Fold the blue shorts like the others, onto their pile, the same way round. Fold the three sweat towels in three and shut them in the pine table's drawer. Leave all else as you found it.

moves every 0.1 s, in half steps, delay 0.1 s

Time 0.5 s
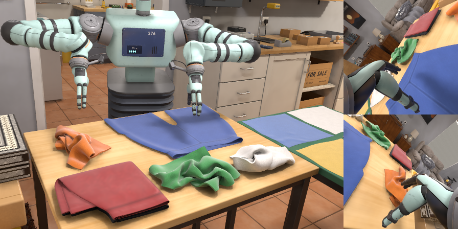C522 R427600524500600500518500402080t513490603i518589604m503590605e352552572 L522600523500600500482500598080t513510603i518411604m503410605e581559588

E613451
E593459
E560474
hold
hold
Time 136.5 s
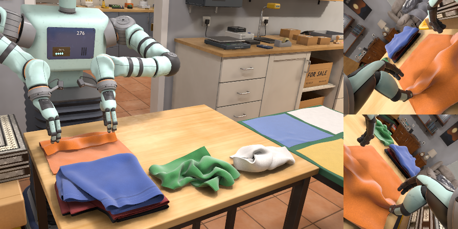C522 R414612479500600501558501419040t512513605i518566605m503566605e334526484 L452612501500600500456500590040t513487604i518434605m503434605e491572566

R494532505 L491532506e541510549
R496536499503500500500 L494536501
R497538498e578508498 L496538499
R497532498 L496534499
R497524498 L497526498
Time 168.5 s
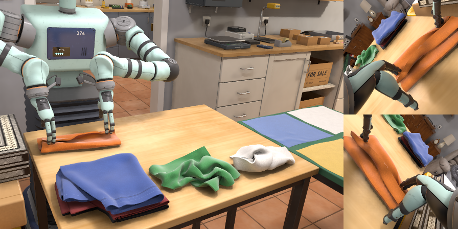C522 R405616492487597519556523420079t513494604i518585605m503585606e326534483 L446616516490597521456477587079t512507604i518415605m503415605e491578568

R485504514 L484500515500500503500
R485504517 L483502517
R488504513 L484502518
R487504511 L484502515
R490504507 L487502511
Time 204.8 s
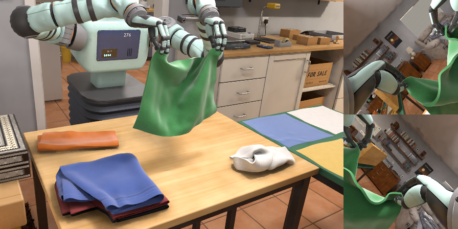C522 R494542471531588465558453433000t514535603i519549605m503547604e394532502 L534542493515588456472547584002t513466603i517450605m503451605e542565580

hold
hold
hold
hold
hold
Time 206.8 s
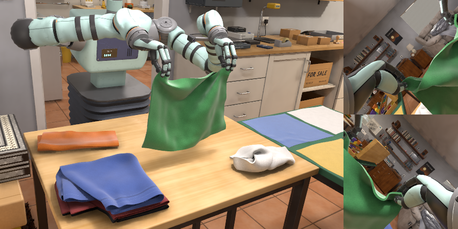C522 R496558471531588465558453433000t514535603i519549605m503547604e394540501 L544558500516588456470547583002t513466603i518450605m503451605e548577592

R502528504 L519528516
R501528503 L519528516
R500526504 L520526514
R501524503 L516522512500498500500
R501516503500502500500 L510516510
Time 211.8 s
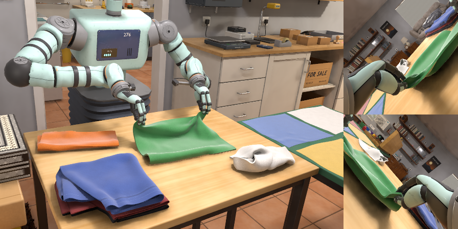C522 R477609505527591469559459431000t514535603i519549605m503547604e384571504 L534609539515591461467541585002t513466603i518450605m503451605e541610639

R484522528 L482524527
R484522528498500499500 L484522528
R484522528e496520507 L484522528498500499500e492504534
R484522528498500499500e496520507 L483524529
R484522528e492524509 L483522529498500499500
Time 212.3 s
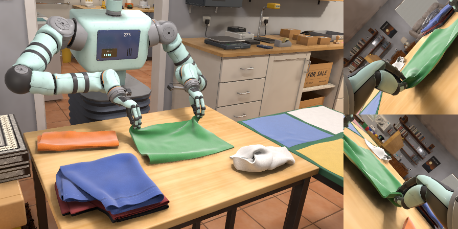C522 R473616513527591468559458431000t514535603i519549605m503547604e382577506 L529616546515591461467542585002t513466603i518450605m503451605e537612648

R484520528498500499500e492522509 L483518525
R486518524 L485516521498500499500
R489514519498500499500 L489514519
R492508514 L492510514498502499500
hold
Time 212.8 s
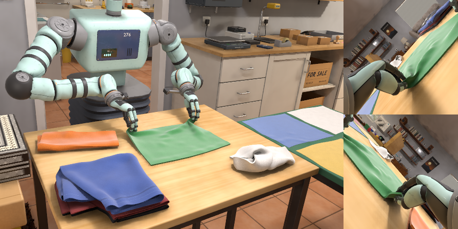C522 R470621518528590467559456432000t514535603i519549605m503547604e381583509 L526621552516590459468544584002t513466603i518450605m503451605e533614657

L498498503
R497498501
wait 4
L498498499
hold
hold
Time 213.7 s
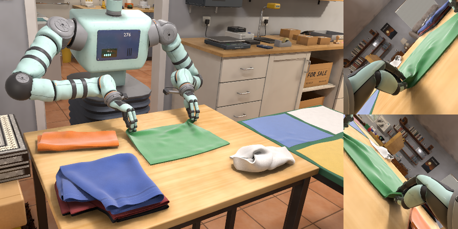C522 R469622519528590467559456432000t514535603i519549605m503547604e380584509 L525622552516590459468544584002t513466603i518450605m503451605e533613658

hold
Rt500510496i498490496 Lt501489496
R499496502502500501500t500509497i498490497 L499496502502500501500i500510496
R498496503503500502500t500505498i499493498m501500500 L498496503503500502500t501493497i500508497m500504498
R498496503505500503500t500498500i500499499m500503500 L498496503506500501500t500502500i500502499m500499499
R498496503505500503500t499491501i500505500m500507501 L498496503506500501500t499509501i500497500m500495500
R498496503502500504500t499493501i500503500m499504501 L498496503505500503500m500496500
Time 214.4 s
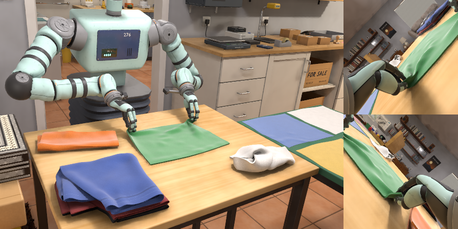C522 R469622519527591469559459431001t513534603i518548605m504548604e380584509 L525622552515591461468541585004t513467603i518450605m503451605e533613657

R496496502502500504500t500488501i500508500m500507501 L498496503505500503500t499512501i500492500m500493500
R498496503505500503500t500495501i500503500m500502501 L500496504506500501500t500505501i500496500m500497500
R498496503505500503500t500492500i500507500m500507500 Lt500507500i500494500m500494500
R498496503502500504500t500498500i500502500m500502500 L498496503503498502500t501502500i500498500m500497500
R499494502502500504500t500495500i500505500m500505500 L498496503503498502500t500504500i500496500m500495500
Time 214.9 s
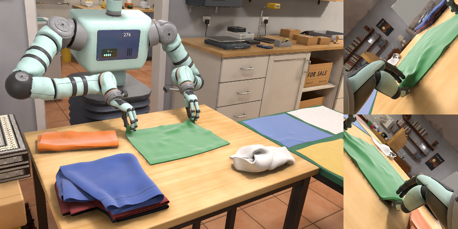C522 R469621520524593473560464429020t513523604i518556605m503556606e381583509 L525622553513593466467537587022t512478604i518443605m503444605e534613655

R499496502 L499496502
Ri500503500m500503500 Lt500502500
hold
hold
hold
R494494506502498501500t500498500i500502500m500502500 L496494507503502502500t500502500i500498500m500499500
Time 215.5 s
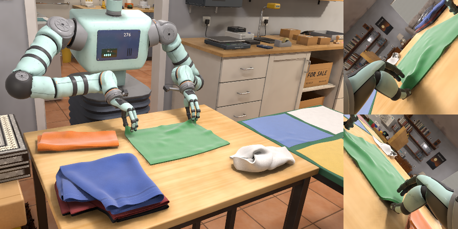C522 R469621520522594474561466429030t512518604i518561605m503561605e381583509 L525621553512594467466535587030t512482604i518439605m503439605e534614654

R492490509503496502500t500497500 L494492510506504501500t500503500i500497500m500497500
R492486514506494506500t500495500i500504500m500504500 L493486512506506501500t500504500i500496500m500496500
R492482514508492507500t500498500i500502500m500502500e500476488 L492480514508508502500m500498500
R494478510508492507500t500495500i500505500m500505500e501470487 L493478512510508503500t500505500i500496500m500496500
R496474507508494507500e503470488 L494474506511506504500
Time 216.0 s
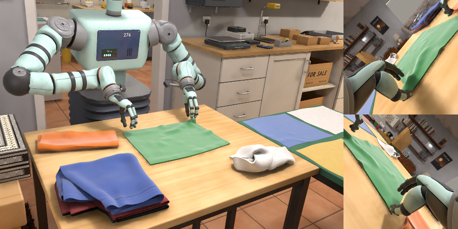C522 R467618523519596479566472430037t512514604i518564605m503564605e380580507 L523619556509596473470529591038t512486604i518435605m503435605e536612654

R498468503510496510500 L497470501514504504500
R500466500514500513500i500501500m500501500 L500464500516502505500
R502464501514500513500 L500462500518500506500
R502464501510500510500 L500462500516500505500
R500468500509500508500 L498468499512500503500
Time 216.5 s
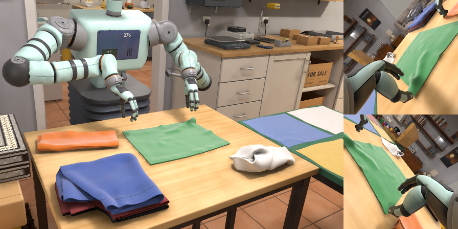C522 R467610523510599490570486430044t512511604i518568605m503568605e383571504 L523611556504599486471515595044t512489604i518433605m503432605e542609643

R499474502506500506500 L499476502508500502500
R499484502502500504500 L499486502
R499494502
hold
hold
hold
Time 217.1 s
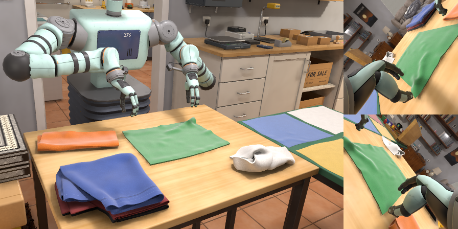C522 R467607523506600494570491429044t512511604i518568605m503568605e384565502 L523607557503600491471510595044t512489604i518433605m503432605e546606637

hold
R507496504500494500500 L502496492503506499500
R515494506500486500500 L507494481503512499500
R523494509500480500500 L512494472500518500500
R530494513501476503500 L515494467500524500500
R531494514501474503500 L515494462502528501500
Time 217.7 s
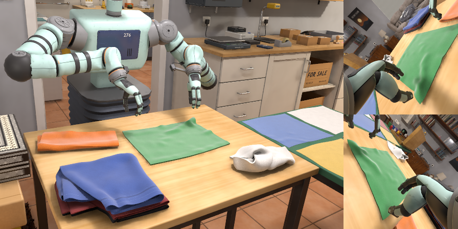C522 R471606525506600495578492438044t512511604i518568605m503568605e385566502 L525606552502600492482508598044t512489604i518433605m503432605e547604635

R531494514502474501500 L513494461502526501500
R531494514502474501500 L510494462501526498500
R530496513500474500500 L509494464501526498500i500499500
R530496513500474500500 L508494466500526500500e498496468
R530494513502474501500 L508494466500526500500e494496466
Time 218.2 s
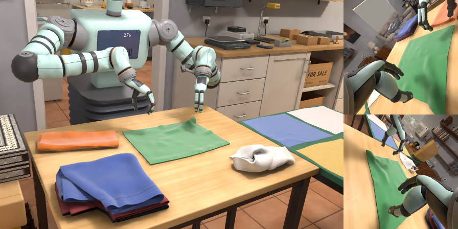C522 R480606528505600497591494459044t512511604i518568605m503568605e391566502 L529606541500600494507506600044t512489604i518432605m503432605e550601628

R531496511502474501500 L508496463500526500500
R530496513502474501500i500501500 L507496465501526498500m500499500
R530496513502474501500 L507496465503526499500
R530496513500474500500 L505496464502526501500
R528498512500474500500 L504496465500526500500
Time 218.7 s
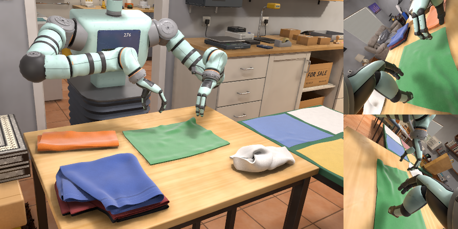C522 R488605531504600499598496483045t512511604i518568605m503568605e397565502 L531606531499600496532504595045t512489604i518432605m503432605e549598618

R528498512500474500500 L504498465501526498500
R528500512500474500500 L504500465501526498500
R528504512499474502500 L501502466499526497500
R530508513499474502500 L500506465499526497500
R530510513500472500500 L497508466501526498500
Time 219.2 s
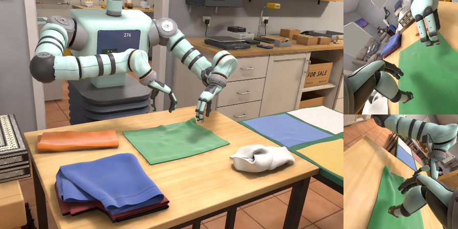C522 R497606534502600500600498508045t512511604i518569605m503568605e404566503 L533607520499600498555503583045t512489604i518432605m503431605e548593607

R528512512502474501500 L497512466501526498500
R526514511499474502500 L495514465501524498500
R527516513499474502500 L492516465501524498500
R527518513500474500500 L491516467499526497500
R525518512500476500500 L492516470498524499500
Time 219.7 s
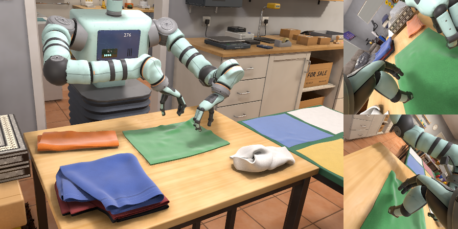C522 R505611537500600500594500533045t512511604i518569605m503568605e413568506 L532612510499600500574501567045t512489604i518432605m503431605e543589595

R522516510500480500500 L493514473501520498500
R517510507500484500500 L493510480501516498500
R510506506500488500500 L492506486499512497500
R504502505
R499498502498498499500 L497498501
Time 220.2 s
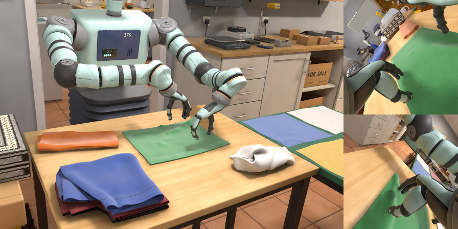C522 R510615539500600501588500548045t512511604i518569605m503568605e420571509 L531615504500600500584500554045t512489604i518432605m503431605e538584585

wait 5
R497498501
hold
hold
R499502502 L499500502
R499508502 L499506502
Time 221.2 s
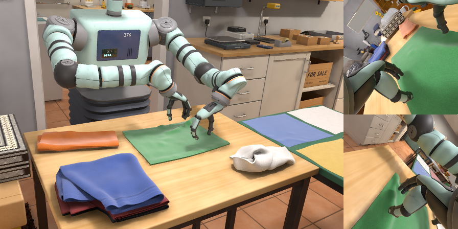C522 R510616539500600500588500548045t512511604i518569605m503568605e420571509 L531616504500600500584500555045t512489604i518432605m503431605e537584585

R497514501 L496514502
R497516501 L496518502
R499518502 L499518502
R499518502 L499516502
R499518502 L498516503
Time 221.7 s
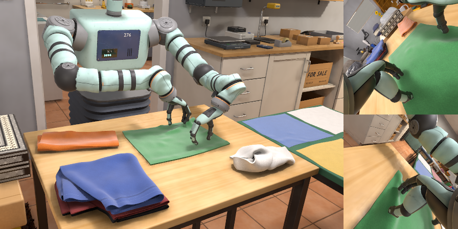C522 R510621539500600500588500548045t512511604i518569605m503568605e420574510 L531621504500600500584500555045t512489604i518432605m503431605e536585585

R497514501 L498514503
R497510501 L497510501
R497506501 L497506501
R499502502m500501500
hold
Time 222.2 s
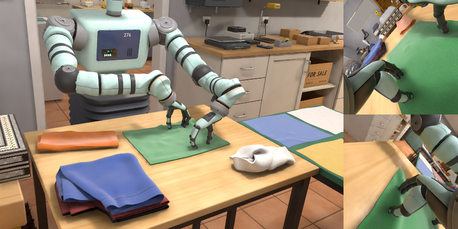C522 R510624539500600500588500548045t512511604i518569605m503568605e419576511 L531624504500600500584500555045t512490604i518432605m503432605e535586585

Rt501499500 Lt501500500i499499500
Lm501500500
R497500501t501501500m501500500 Lt501498500i500501500m501501500
Rt501505500i500497500m500499500 L496500502t501495500i500503500
R496500500t501510499i500494499m500497499 Lt501490500i500506500m500502500
Rt501515498i500490499m500495499 L497500501t501485498i500509499m500504500
R496500500t501516497i500489499m500493499 L496500500t501484497i500511498m500506499
R494500499t501513498i500491499m500493500 Lt501486497i500510498m500507499
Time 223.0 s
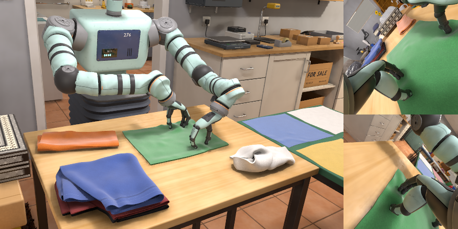C522 R510624539500600500588500548034t513518604i518563605m504565604e419577511 L530624504500600500584500555034t513482604i518436605m504434605e535586585

Ri500493499m500494500 L497500501t500492498i500507499
R496498500t500503500m500496500 L496498502t500498500m500504500
R496498500t500500501i500498500m500497500 L496498502t500501501i500502501
R496498500t499497501i500501501m500499501 L497498501t500502501m500502501
R496498500t499494502i500502501m500500501 L496498500t500501501m500502501
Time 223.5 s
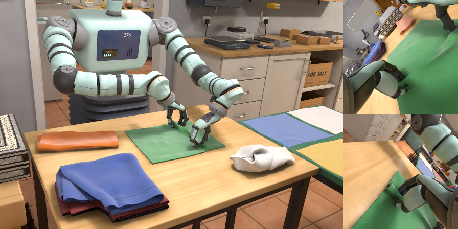C522 R509624538500600500588500548014t514529602i518554604m504557604e418577511 L529624503500600500584500555015t514471602i518446604m504441604e535586584

R496498500t499492502i500503501m500501501
R496500500t499495501i500501501m500499500 L496498500t500498500i500501500m500502500
R496500500t500497501m500498500 Lt500497500i500501500m500502500
R496500500t500500501i500499500 L496500500t500496499i500502500m500502500
R496500500t500503500m500499500 Lt500491498i500505499m500504500
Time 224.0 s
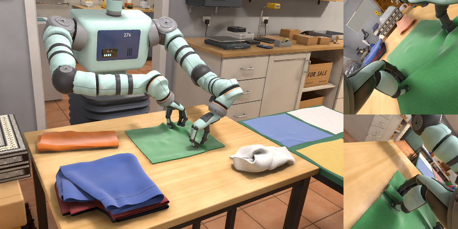C522 R508624538500600500588500548021t513524604i518556605m504557605e417577510 L529624503500600500584500555014t513472603i518448604m504444604e534586584

R494500499t501510497i500494498m500498499 L496498500t501489497i500506498m500504499
R494500499t501515495i500490497m500495498 L494500499t501489496i500507498m500504499
R496500500t501514495 Lt501489496i500506498m500504499
R496498500 L495498501
R496498500i499495499m500498500 L495498501
